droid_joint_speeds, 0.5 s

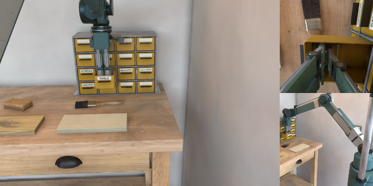R joints 5 51 111 0 92 -96, 1090 -99 121, -3 0 -100, 100 1 -3, 5. Torso joints 186. Camera -25 -220 480, 93 -3 -37, -4 -100 -1

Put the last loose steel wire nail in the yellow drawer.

[0.00, 0.01, 0.02, 0.00, 0.00, 0.00, 0.88, 0.000]
